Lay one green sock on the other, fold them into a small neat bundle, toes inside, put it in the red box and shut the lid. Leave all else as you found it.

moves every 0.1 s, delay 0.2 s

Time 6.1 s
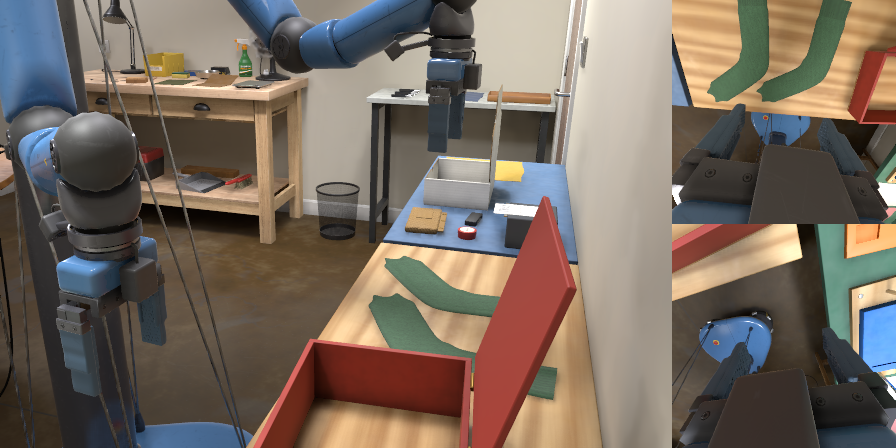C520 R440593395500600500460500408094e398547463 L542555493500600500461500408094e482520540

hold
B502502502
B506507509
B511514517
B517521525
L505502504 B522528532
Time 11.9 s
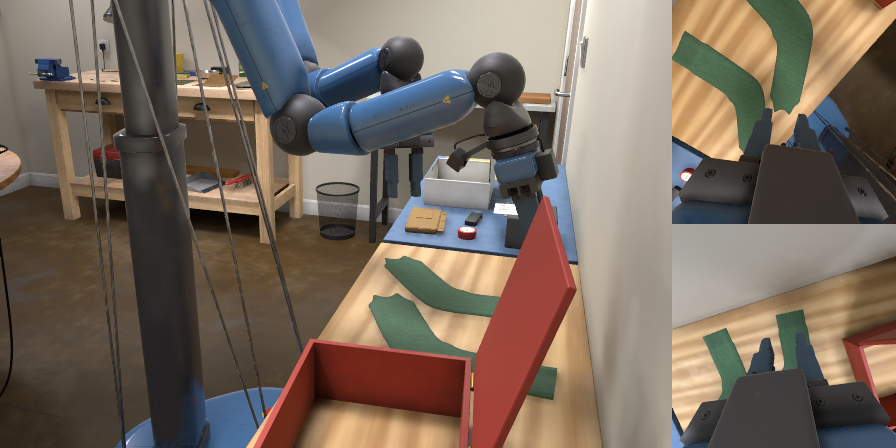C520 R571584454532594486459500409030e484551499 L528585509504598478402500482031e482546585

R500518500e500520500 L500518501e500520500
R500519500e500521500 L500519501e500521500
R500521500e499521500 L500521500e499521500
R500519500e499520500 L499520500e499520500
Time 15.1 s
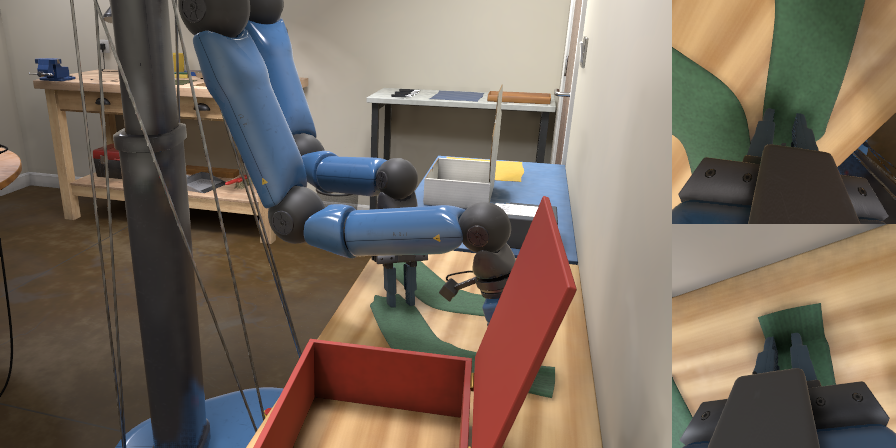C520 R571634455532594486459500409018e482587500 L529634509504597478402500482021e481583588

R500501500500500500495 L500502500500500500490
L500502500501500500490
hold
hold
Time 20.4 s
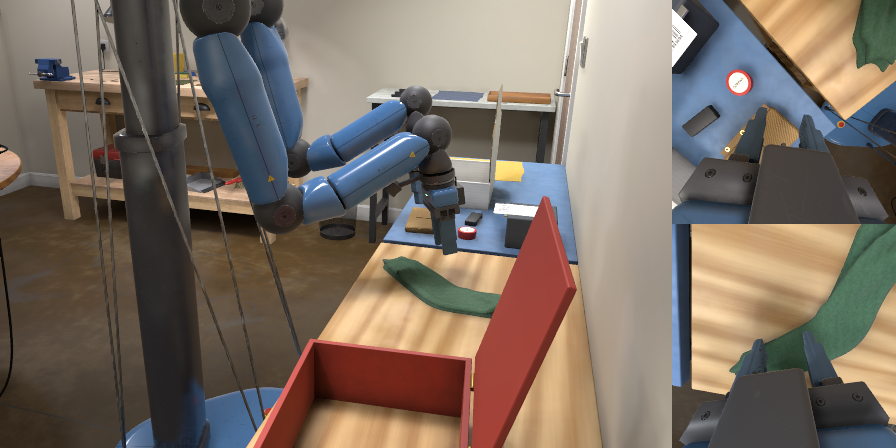C520 R548620548516599499518496402048e470592524 L556613603516596478406509468044e475592623

R462505535500489503500
R476503521500492502500
R492501507
hold
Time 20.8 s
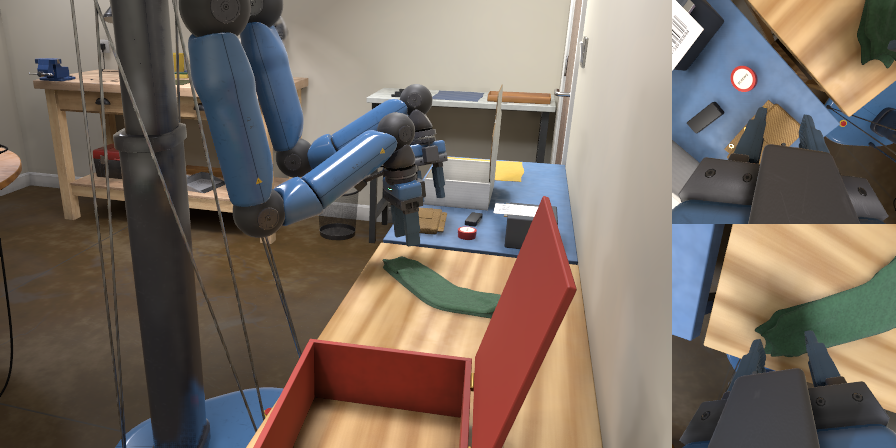C520 R535621559513599500532496405052e462593524 L556613602517596478406509469044e475592623

hold
L500500500
hold
hold
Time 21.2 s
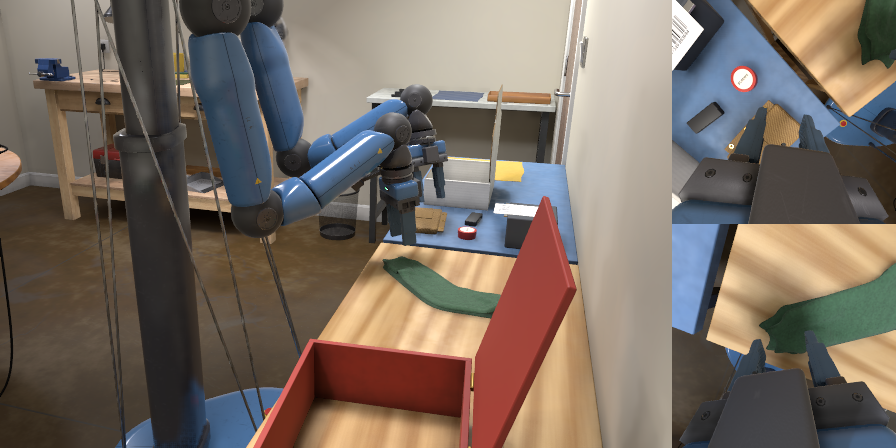C520 R535621559513599501532496405052e462593524 L556613602517596478406509469044e475592623

R497509501498499503500
R494517501496497506500
R493520501496497507500
R493519501496497506500
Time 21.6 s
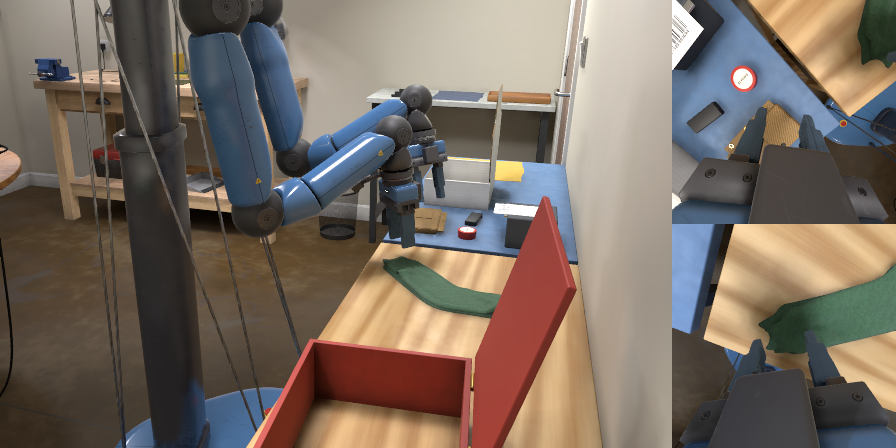C520 R534625560509600498534495406052e463593524 L556613602517596478406509468044e475592623

R495518500497498504500
R498516500
R500513500
R500508499500500500489
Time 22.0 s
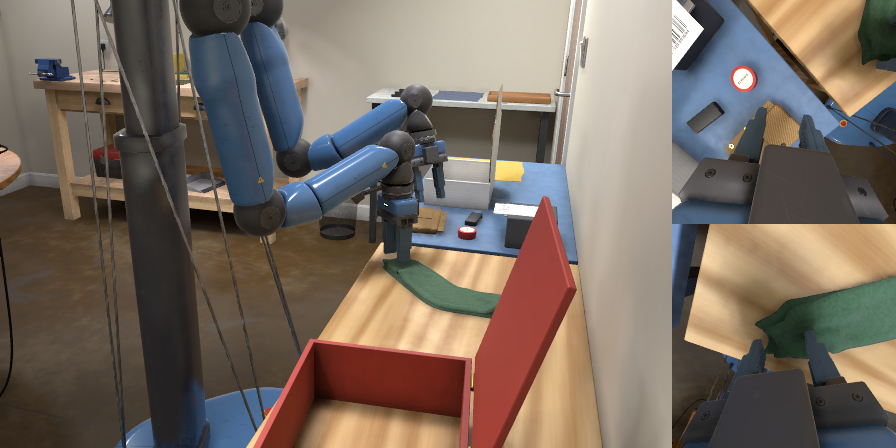C520 R532633560502600494537493407052e463593525 L556613603517596478406509468044e475592623

R501504497500500499500
R502503495499500499478
R502503493497500499500
R502503492497500499467
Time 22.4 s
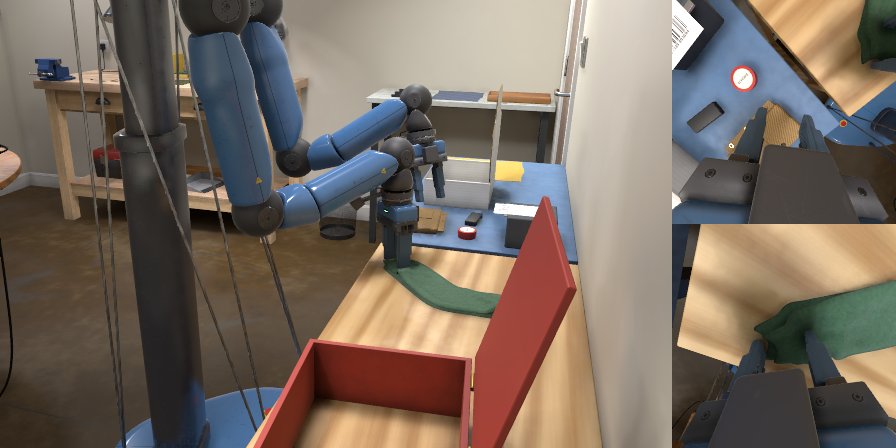C520 R532635559503600494537493407052e463593524 L555613603517596478406509468044e475592623

R502503493
R502502493499500500490
R502502493499500500490
R502502494500500500492
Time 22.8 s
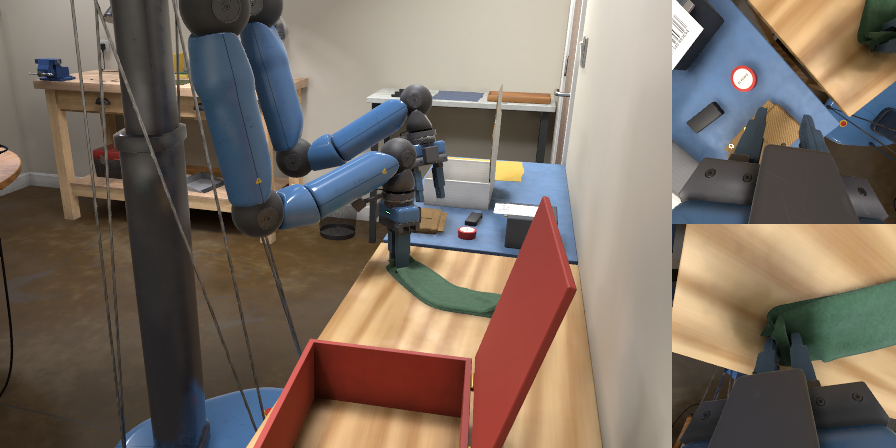C520 R533635556504600491537491407016e462593524 L556613602517596478406509468044e475592623

R501501496500500500495
hold
hold
hold
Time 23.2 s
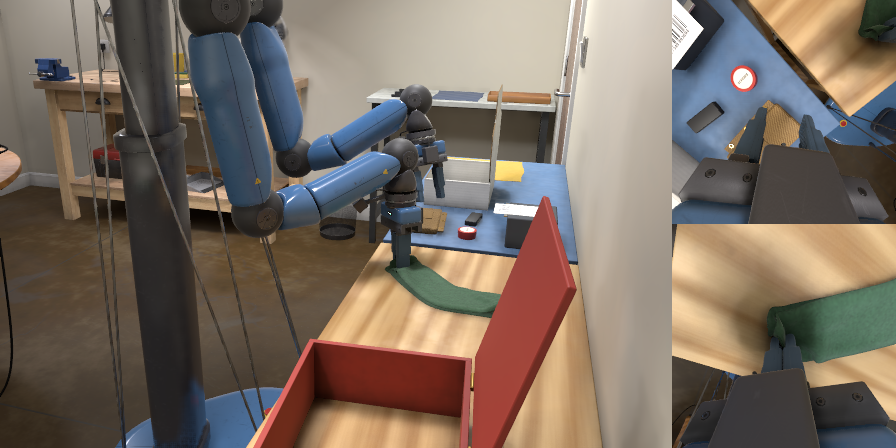C520 R534635555504600491537490407006e462593524 L556613603517596478406509468044e475592623

R503487495501498499500
R508473489502495497490
R514466484504492494500
R518466479505490491500
R522469474503487491500
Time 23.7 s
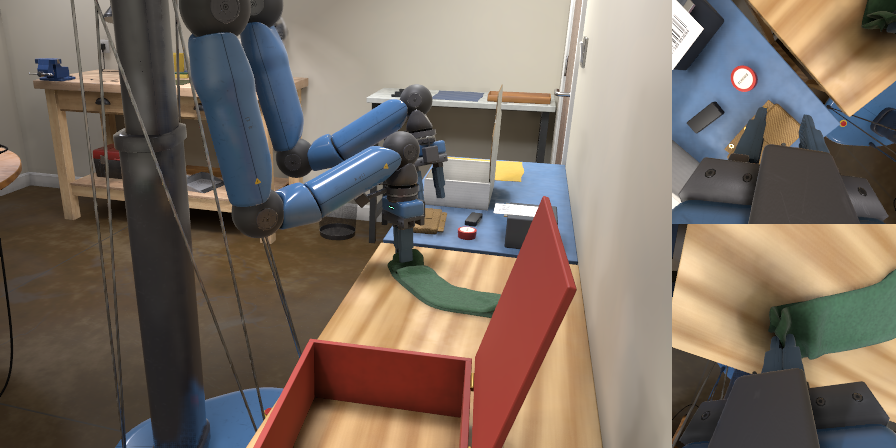C520 R536627552508600494541491409005e463593523 L556613603517596478406509468044e475592623

R526473471501485493500
R529480469500484495500
R530487467498484497500
R530493466497483499500
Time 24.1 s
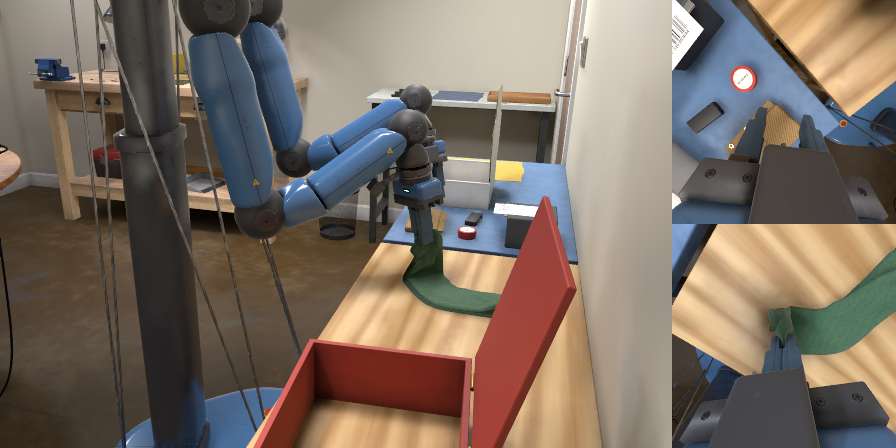C520 R548613538521598502560489421005e467593521 L556613602517596478406509468044e475592623

R530498466497483501500
R528505467497484504500
R526510469497485507500
R524515473498486510500
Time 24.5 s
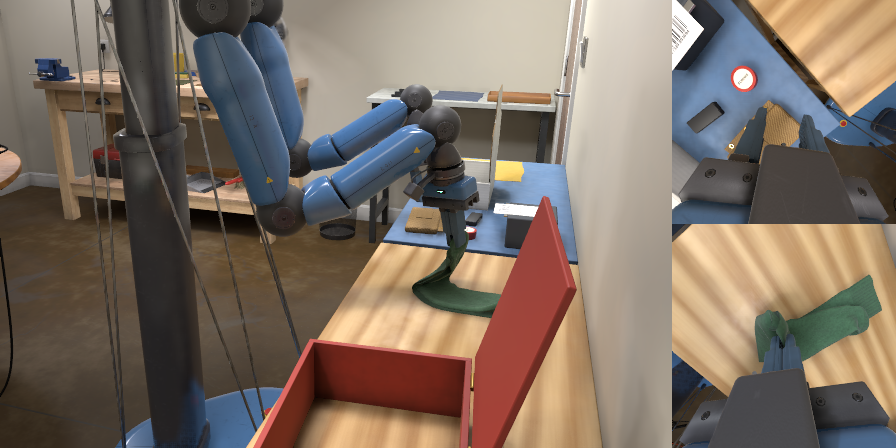C520 R560612525519598504577488437005e480589518 L556613602517596478406509468044e475592623

R521519476499487512500
R517521480499490513500
R514523484500492512500
R511525488500493507500
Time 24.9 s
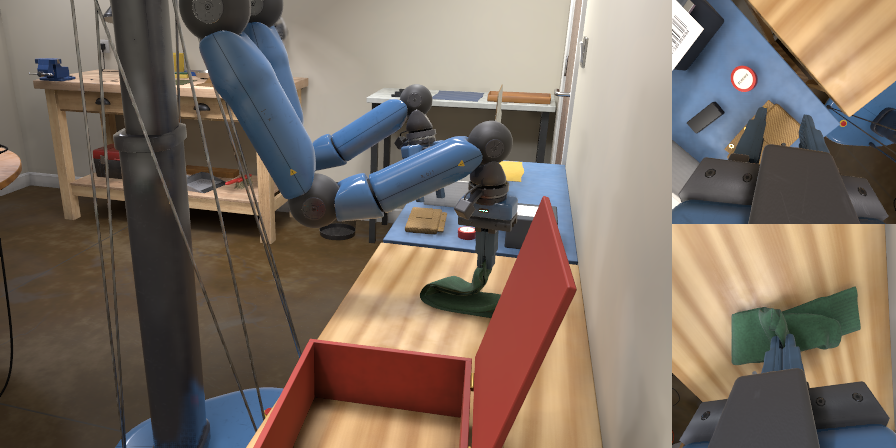C520 R570620513501600504589501454005e495582514 L556613602517596478406509468044e475592623

R508526490500495503515
R504517494
R501506499500499500527
R499501501
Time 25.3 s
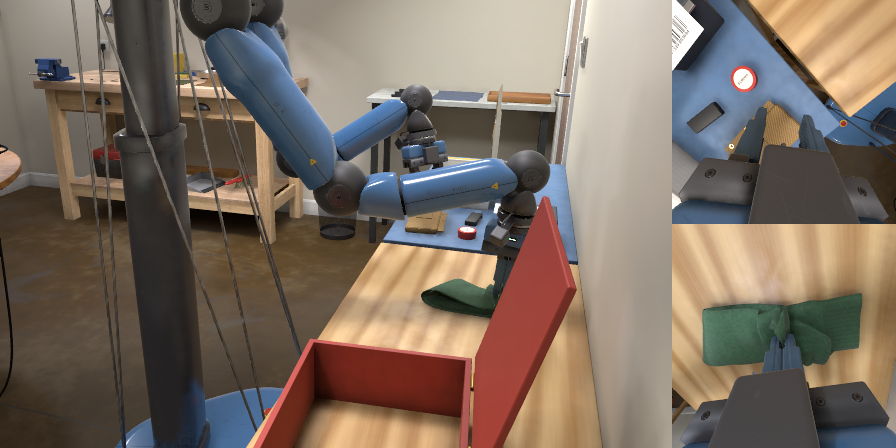C520 R575631507490599504592511462005e501578512 L556613602517596478406509468044e475592623

R498498502500500499520
R498488501
R501479500500500500503
R511478495499500498500
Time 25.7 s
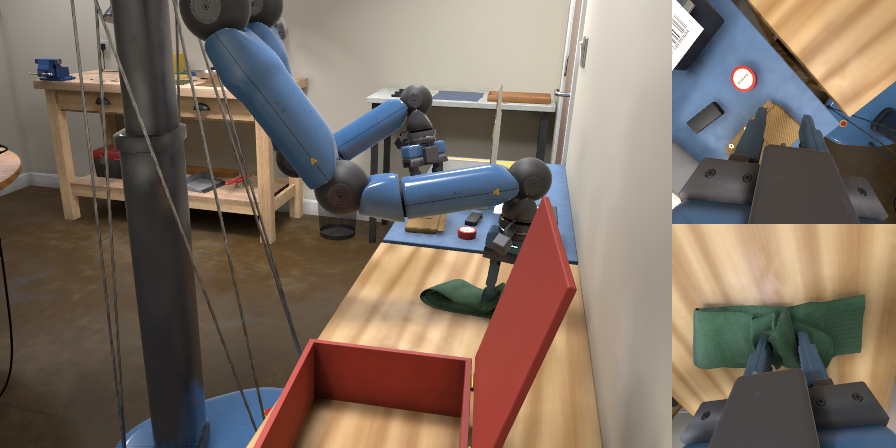C520 R575630508491600504592510463036e501579513 L556613602517596478406509468044e475592623

R522482491498500496503
R532487487498500494500
R534493486498500494500
R521497491498500496500
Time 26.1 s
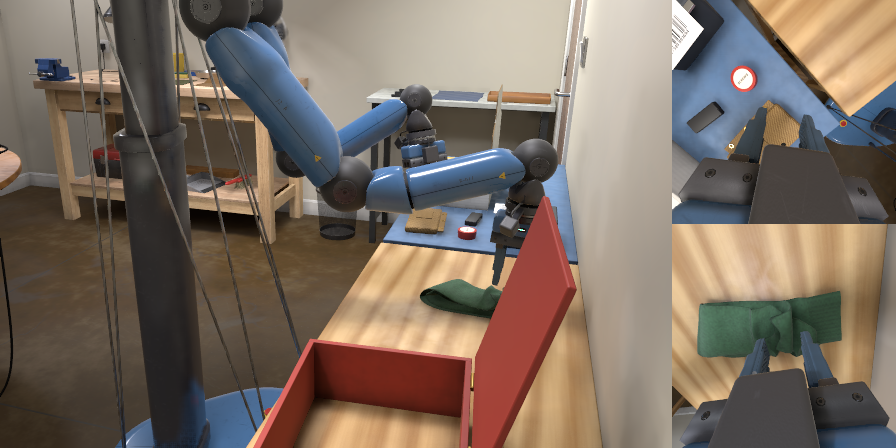C520 R581622505495600502593505463042e507574511 L556613602517596478406509468044e475592623

R507498497
R500499500
hold
hold
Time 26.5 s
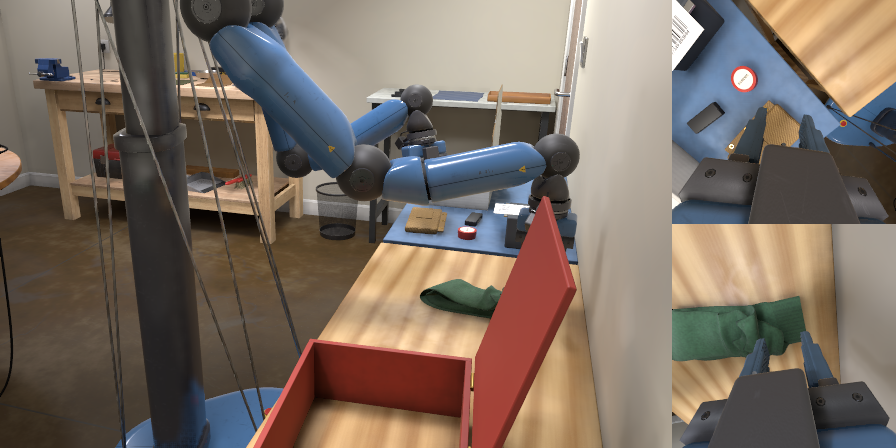C520 R589620502500600500593500463042e510571510 L556613602517596478406509468044e475592623

hold
R496508497501500502497
R493515495502500504500
R492517494502500504500
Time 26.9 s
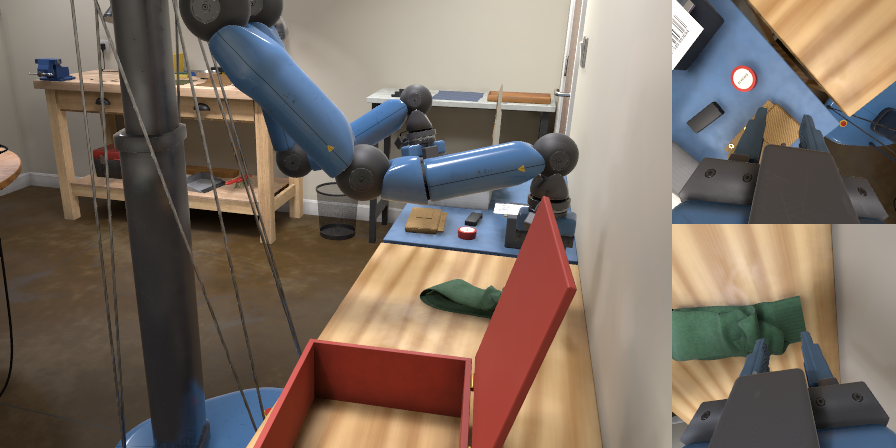C520 R589621502500600500593500463042e510571510 L556613602517596478406509468044e475592623

R492516494501500504500
R495516496501500503496
R499515499
R500512500
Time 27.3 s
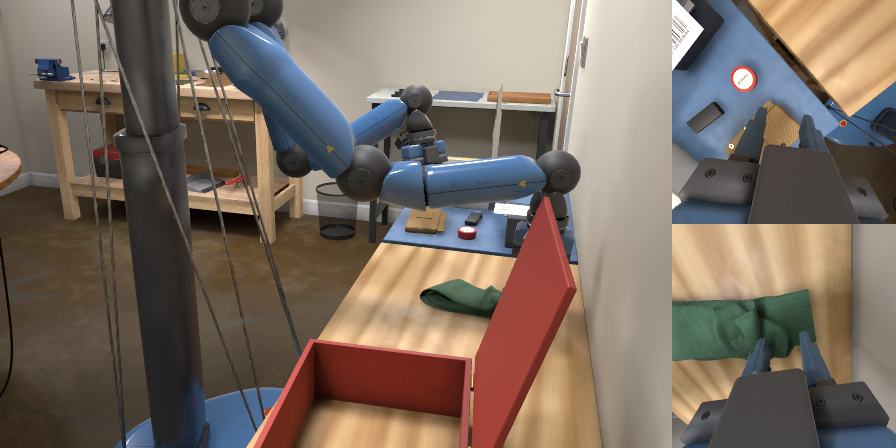C520 R586629499493600503593507463038e510571509 L556613602517596478406509468044e475592623

R499508500500500499489
R497504501500500500500
R495501502500500501489
R494499502
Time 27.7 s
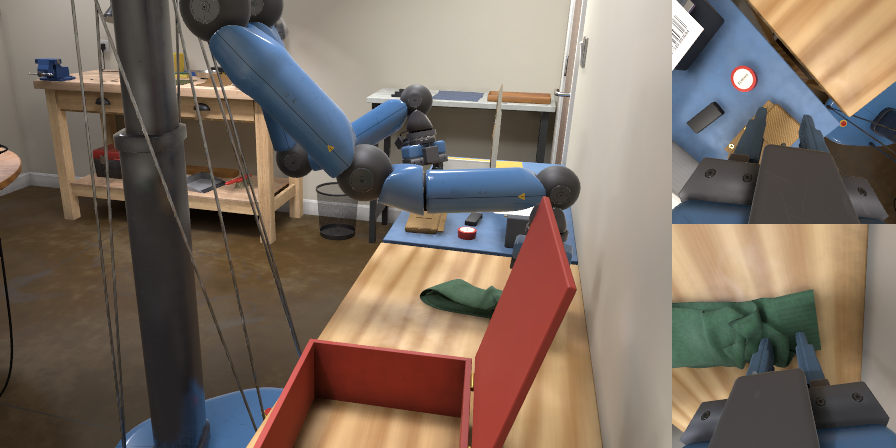C520 R585633499493600503593508463027e510571509 L556613602517596478406509468044e475592623

R494499502500500500492
R494500503
R495499502500500500495
R496499501
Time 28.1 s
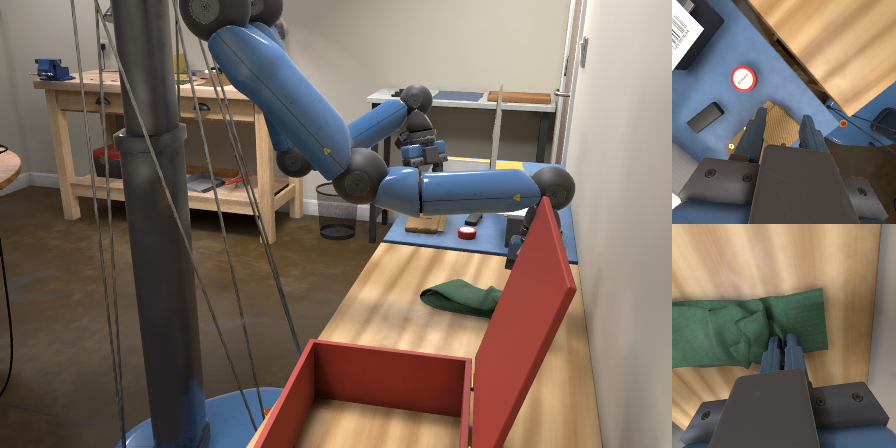C520 R583633500493600503592508463006e508573509 L556613602517596478406509468044e475592623

hold
hold
hold
hold
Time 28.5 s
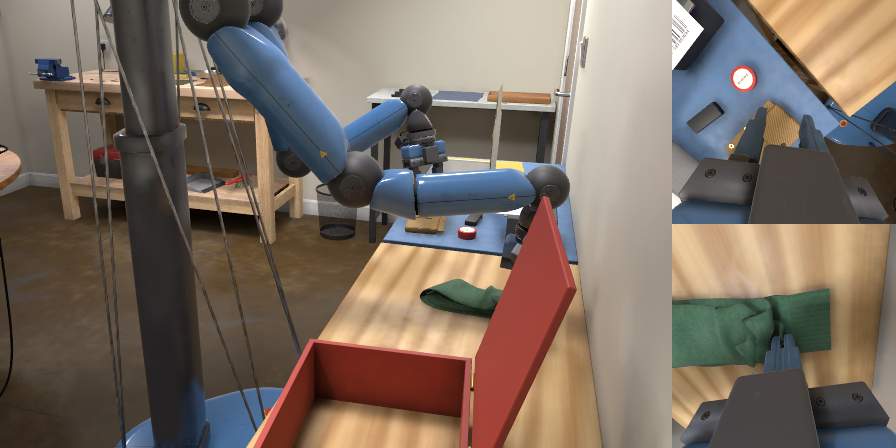C520 R582633501492600503592508463003e507574509 L556613602517596478406509468044e475592623

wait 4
R500493500498500494500
R499487501495500488500
R498485502494500487500
R498485502495500487500
R498486502495500487500
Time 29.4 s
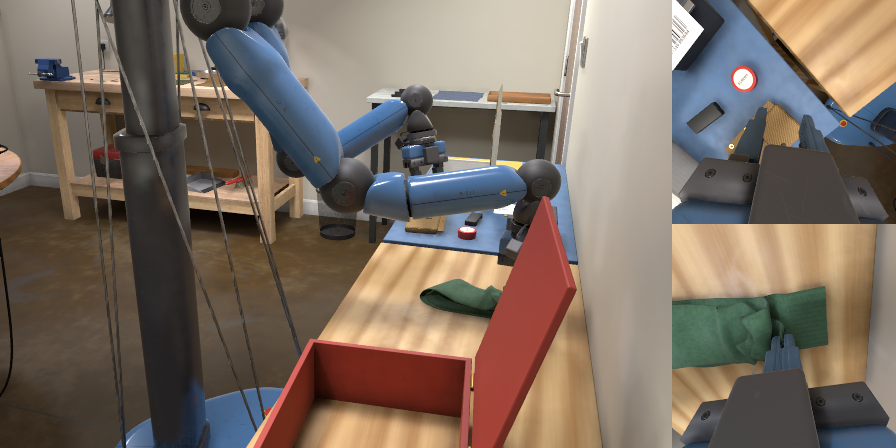C520 R581629501504600498593496463003e499580511 L556613602516596478406509468044e475592623

R498488502495500488500
R499493501497500493500
hold
hold
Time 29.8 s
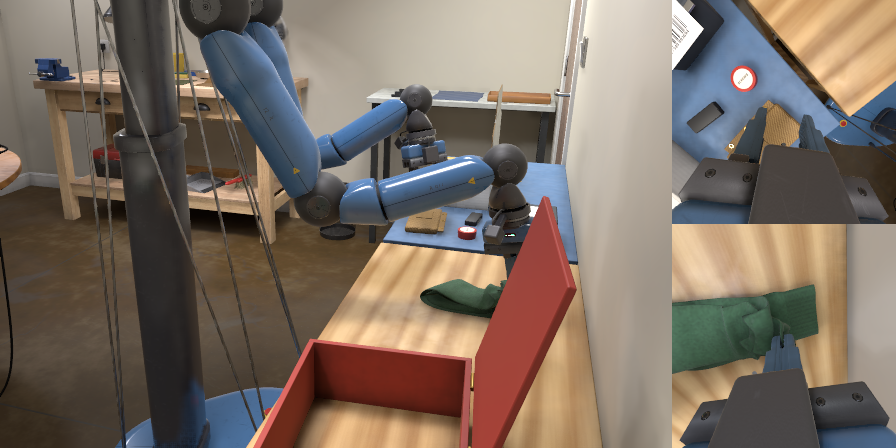C520 R581623502523597491590476464003e490585514 L556613602517596478406509468044e475592623

hold
R500499500
hold
R503497501500500501500
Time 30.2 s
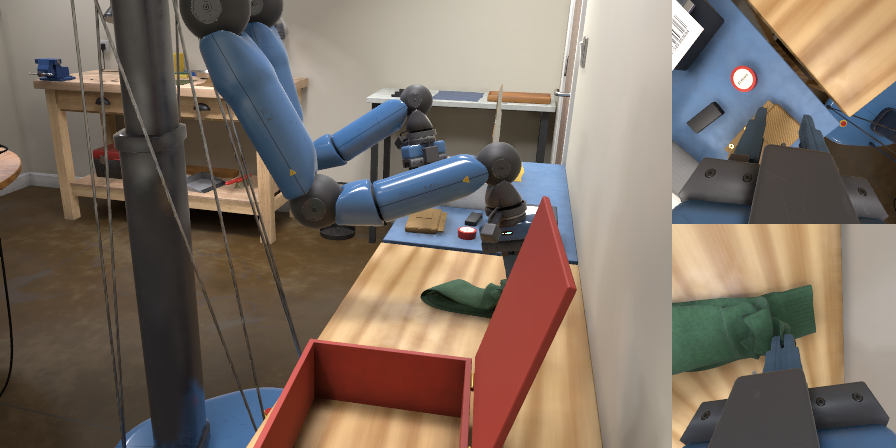C520 R581623502522597491590476464003e490585514 L556613602517596478406509468044e475592623

R507495502501500502500
R509494503501500503500
R508494503501500502500
R504496502501500501500
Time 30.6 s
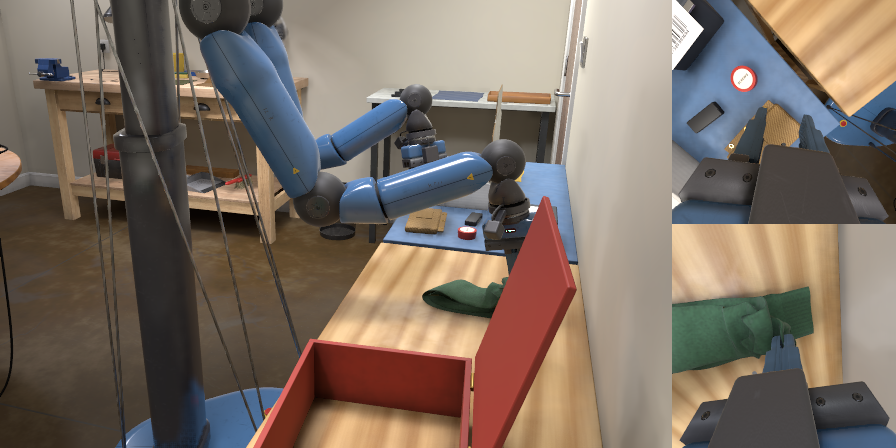C520 R583622502520598492591478464003e494583513 L556613602517596478406509468044e475592623

hold
hold
hold
R502508494497500493500
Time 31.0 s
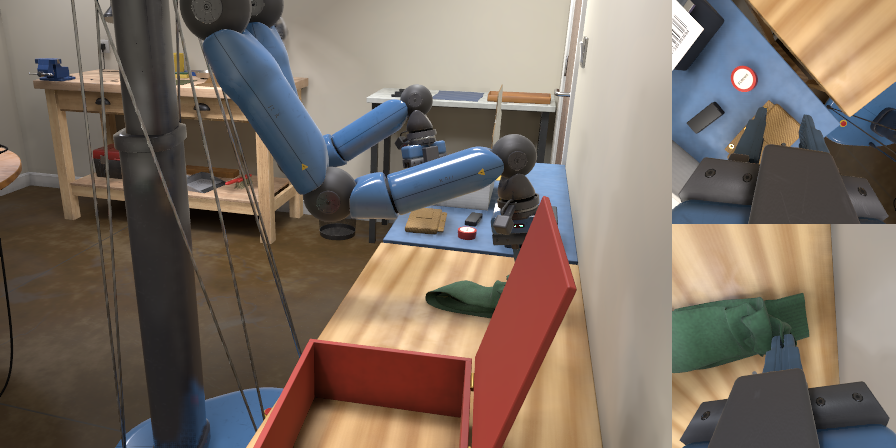C520 R584621503519598493591480463003e496582513 L556613602517596478406509468044e475592623

R503515490495500487500
R499515493495500487500
R497513498495500489500
R495513502496500492500
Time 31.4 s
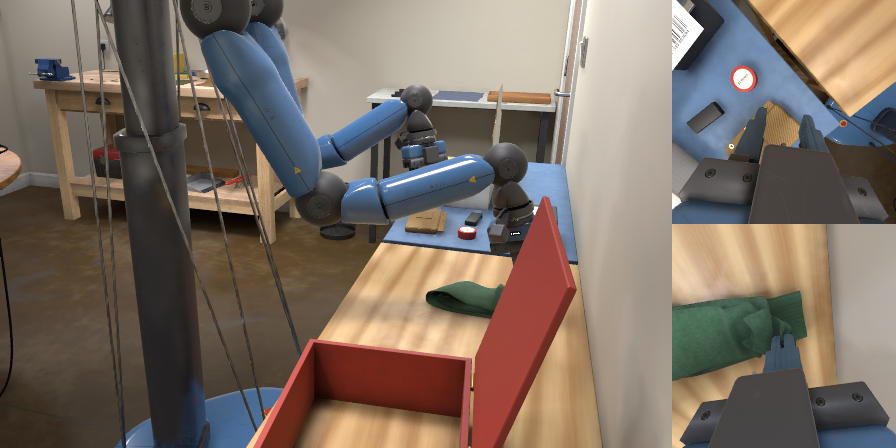C520 R585625500530595488588468464003e488586514 L556613602516596478406509468044e475592623

R494512505498500495500
R493510507499500497500
R493509507
R495505505
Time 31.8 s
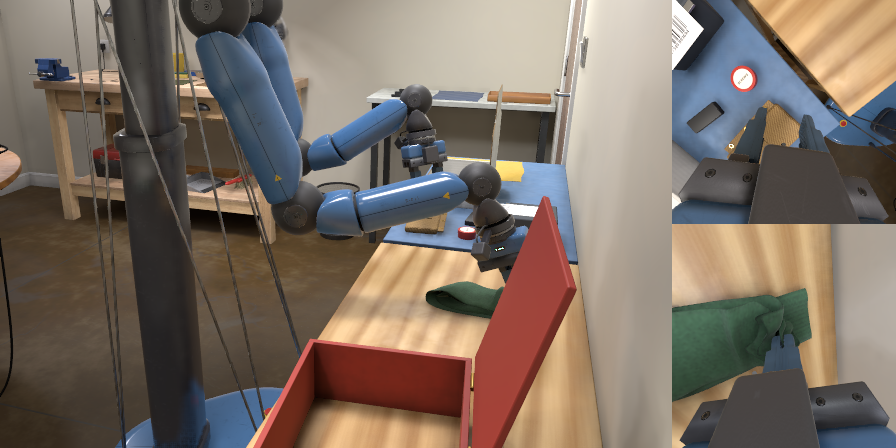C520 R583630502540590484584457466003e480589515 L556613602517596478406509468044e475592623

hold
hold
hold
hold
